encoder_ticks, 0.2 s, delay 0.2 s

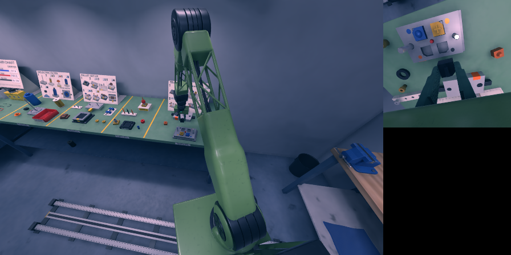R joints -5 45 111 0 23 28, 808 66 124, 1 0 -100, 39 92 0, 31. Torso joints 816. Base. Camera 17 176 858, 68 -16 -72, -23 -97 0
1991,2564,3310,2049,2314,2364,31,816,0,0,2048

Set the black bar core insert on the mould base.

1986,2595,3354,2049,2239,2386,0,816,0,0,2048
